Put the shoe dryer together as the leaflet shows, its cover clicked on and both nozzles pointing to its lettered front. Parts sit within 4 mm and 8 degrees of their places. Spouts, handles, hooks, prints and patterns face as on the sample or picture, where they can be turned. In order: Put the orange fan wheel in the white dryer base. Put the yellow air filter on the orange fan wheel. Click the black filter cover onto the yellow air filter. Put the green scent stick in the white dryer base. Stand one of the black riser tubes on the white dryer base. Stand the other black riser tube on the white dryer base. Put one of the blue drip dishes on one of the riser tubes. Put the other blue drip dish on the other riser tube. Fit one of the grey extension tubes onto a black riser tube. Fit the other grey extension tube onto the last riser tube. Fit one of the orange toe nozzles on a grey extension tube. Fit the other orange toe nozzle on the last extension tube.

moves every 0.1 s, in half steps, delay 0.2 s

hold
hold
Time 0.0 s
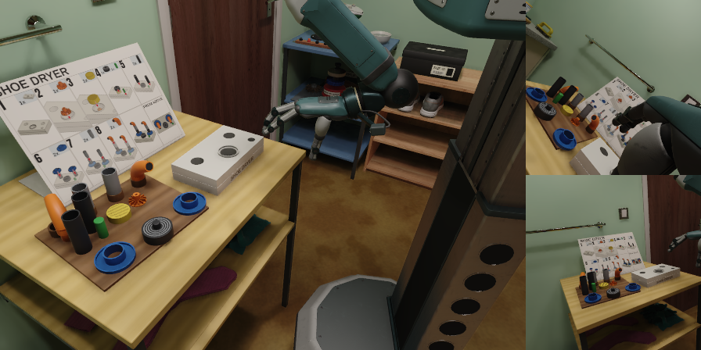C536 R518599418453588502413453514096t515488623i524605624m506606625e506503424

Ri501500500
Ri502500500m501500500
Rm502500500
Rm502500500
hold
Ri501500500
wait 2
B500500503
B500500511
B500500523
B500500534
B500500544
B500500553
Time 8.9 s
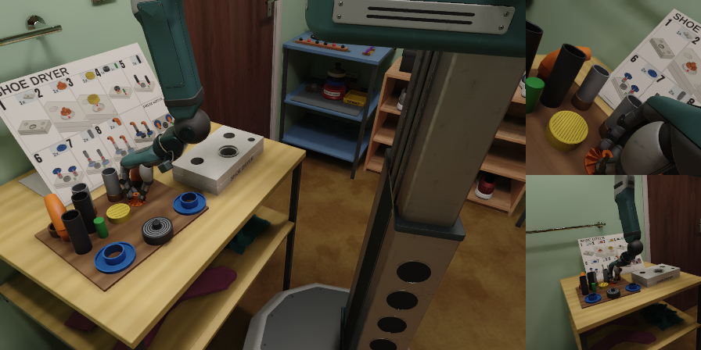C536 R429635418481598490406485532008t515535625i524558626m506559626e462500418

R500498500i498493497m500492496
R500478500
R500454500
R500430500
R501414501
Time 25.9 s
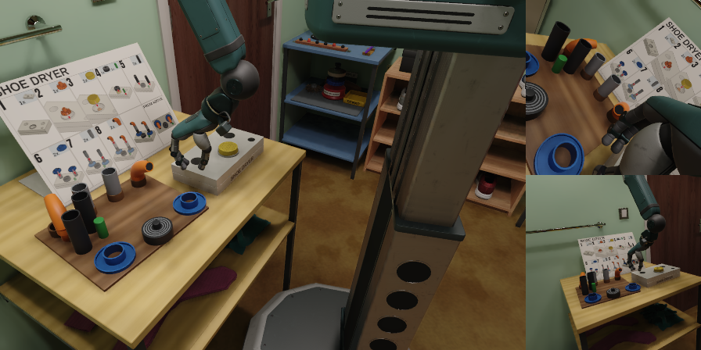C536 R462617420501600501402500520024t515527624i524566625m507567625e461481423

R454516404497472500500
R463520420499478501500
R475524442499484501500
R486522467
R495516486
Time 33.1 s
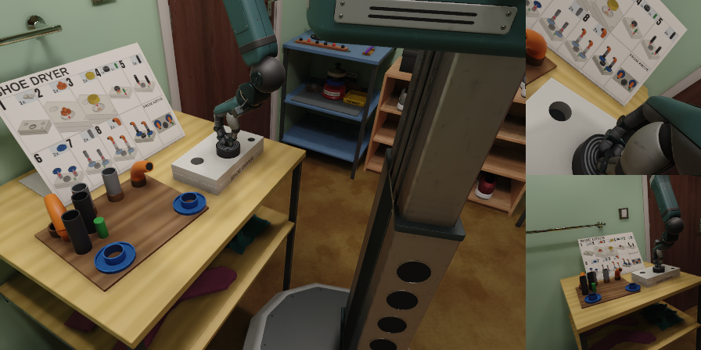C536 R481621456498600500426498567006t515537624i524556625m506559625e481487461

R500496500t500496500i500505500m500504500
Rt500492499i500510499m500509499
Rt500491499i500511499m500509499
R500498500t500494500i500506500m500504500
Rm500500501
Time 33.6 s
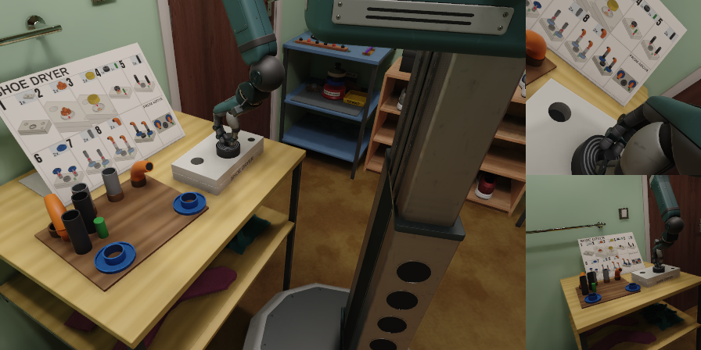C536 R481620456498600500426499567019t515530624i524563625m506566625e481486461

R500496500t500500501m500498501
R499478499
R495460494500498500500t500494500i500506500m500506500
R478456482500490500500i500507500
R459462464499482499500
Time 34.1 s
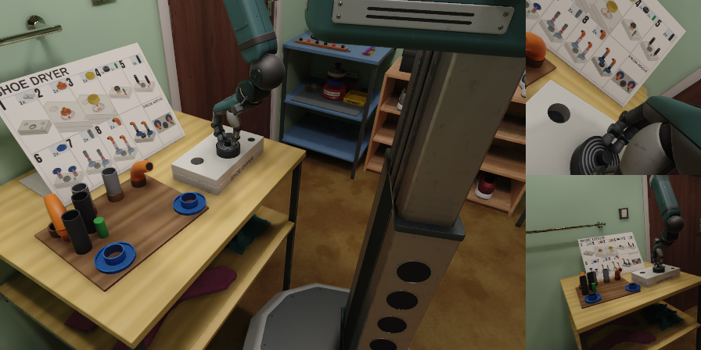C536 R480618456498600500426499567027t515526625i524567626m506567626e481484461

R439468447499474499500
R424476434500468500500
R419482428500466500500
R417486426500468500500
R416490425500468500500
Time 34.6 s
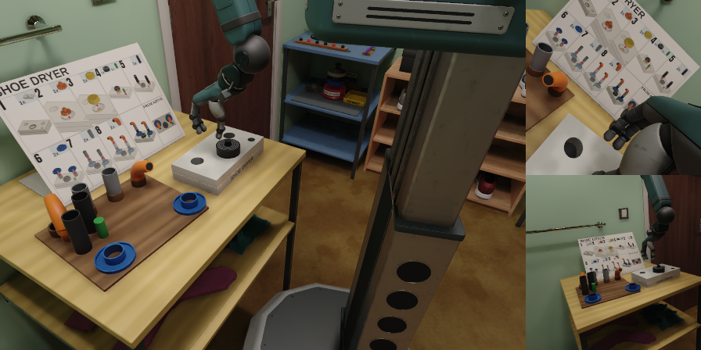C536 R468608446499600500414499552039t515520624i524574626m506574626e472472448

R417492424500470500500
R417494424500472500500
R417494424500474500500
R419494425499476501500
R419494425499478501500
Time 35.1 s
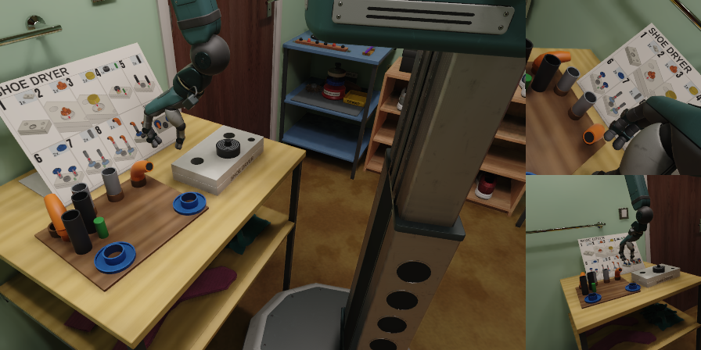C536 R444606424500600500403500522039t515520624i524574626m506574626e463465422

R416496425500480500500
R417500424500482500500
R420504427500482500500
R427508431500484500500
R442516445500488500500
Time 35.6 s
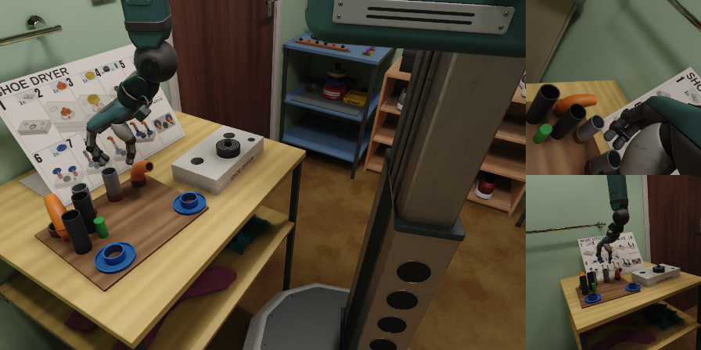C536 R424605407500600500400500505039t515520624i524574626m506574626e462465409

R458520460499492501500
R477518478
R491514490
R497510497
hold
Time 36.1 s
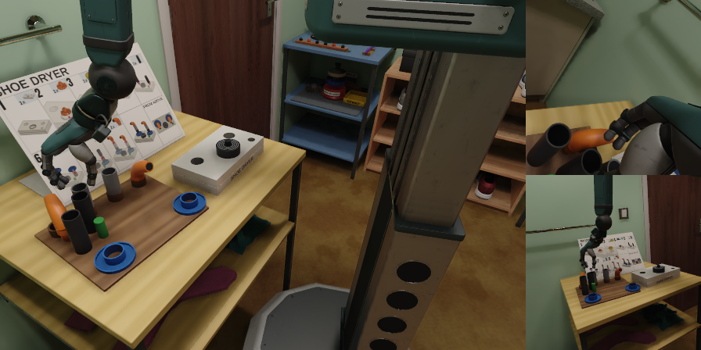C536 R410609394500600500400500495039t515520624i524574626m506574626e460472401

hold
hold
R503518500
R503536500
R500542500
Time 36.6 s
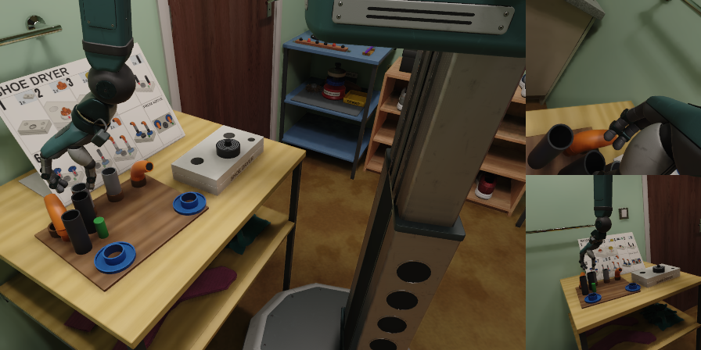C536 R410610394500600500400500495039t515520624i524574626m506574626e460472400

R500536500t500505500i500494500m500494500
R500522500
R501510501t500505500i500494500m500494500
R501504501t500504500i500494500m500494500
Rt500499500i500494500m500499500
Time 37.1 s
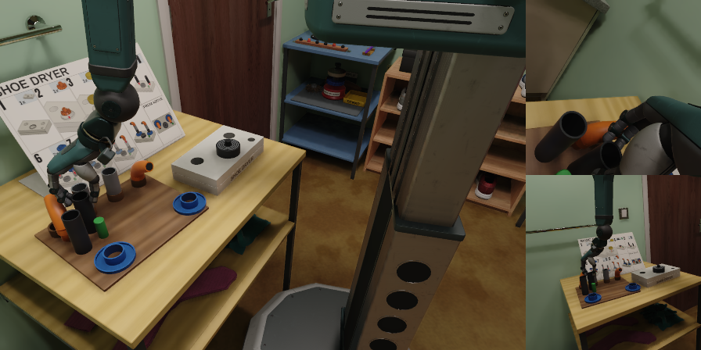C536 R410619394500600500400500495030t515524624i524569626m506569626e459481400

R500502500t501506499i499497499m500497498
Rt502519495i498493497m500492496
Rt503531489i498488495m500487494
R501500501t503528491i498488496m500488495
R510494508i498487496m500487495
R519488515500502500500
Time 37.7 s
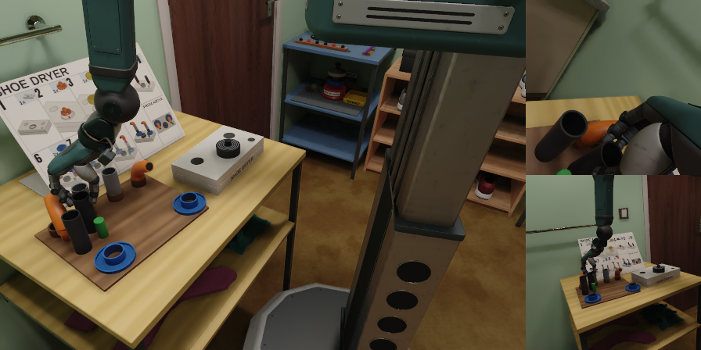C536 R410619394500600500400500495026t515526624i524566625m506567625e459481400

R531490523500504500500
R538496527500506500500
R533504524t503528490m499486495
R522510518500504500500
R511510509t503529490i498486496
